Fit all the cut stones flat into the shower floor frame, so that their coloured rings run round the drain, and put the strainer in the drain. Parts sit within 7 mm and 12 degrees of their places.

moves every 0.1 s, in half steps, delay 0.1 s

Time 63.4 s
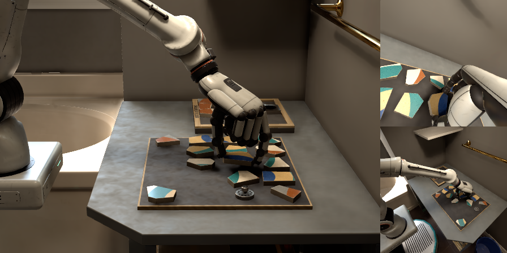C518 R529619571499600500591501459042t521523677i522611678m509563590r486559580l469559573e405512598

R511466567500460500500
R513484583500450500500r499502499
R515494592502446500500
R515496596504444499500
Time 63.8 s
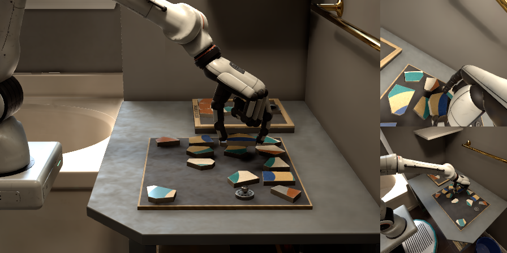C518 R532614588498600498600501492043t521523677i522611678m509563589r486561579l469560572e404511600

R516498598504442499500
R516498602504438499500
R518498612504434501500
R519498619504430501500
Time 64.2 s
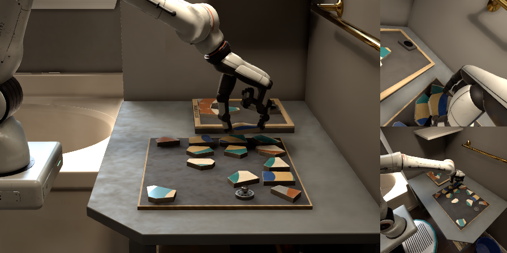C518 R536614610499600498593502537043t521523677i522611678m509563589r485561579l469560572e411514601

R520498625504426499500
R520498623506426499500
R520498625506426501500
R520498623504428501500
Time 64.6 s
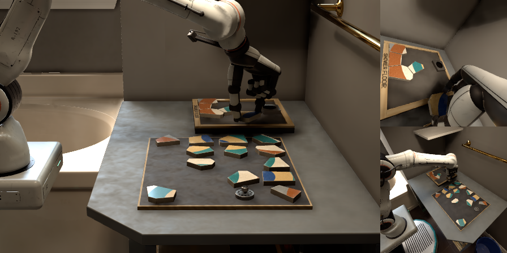C518 R541614637499600498559502581043t521523677i522611678m509563589r485561579l469560572e426521604

R519498619504430501500
R516500612504434501500
R516504598504442501500
R514508587504448501500
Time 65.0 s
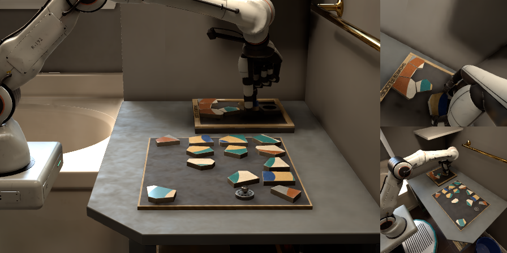C518 R545614661500600498513502599043t521523677i522611678m509563589r485561579l469560572e444536613

R508514562504462503500
R504518537502478502500
R502510514502490500500
R499502504
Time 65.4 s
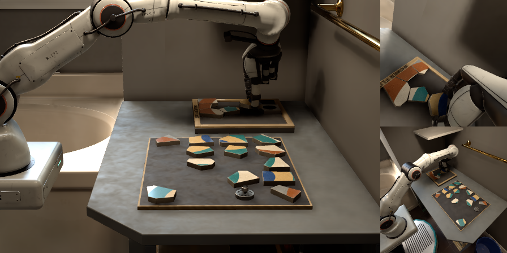C518 R547618671499600499493501600043t521523677i522611678m509563589r485561579l469560572e453549618

hold
hold
R500502498502502500500
R502508498
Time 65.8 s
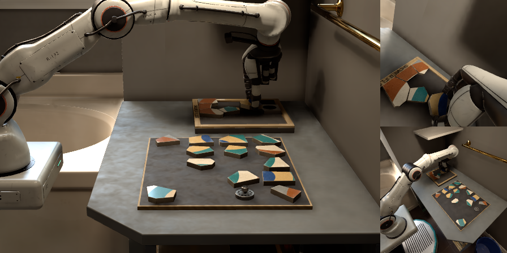C518 R547618671499600500493500600043t521523677i522611678m509563589r485561579l469560572e453549617

R500514498
R498516498500502498500
R498514498t502516498i501484498m500501500
R498508498
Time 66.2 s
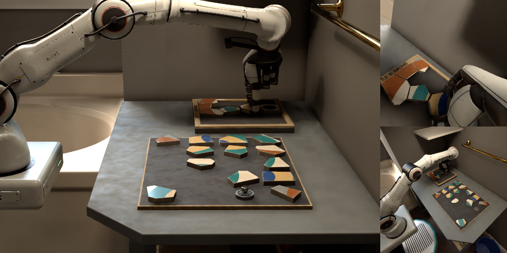C518 R547622671500600500495500600043t521523677i521611678m509564589r485561579l469560572e453549617

hold
hold
hold
hold
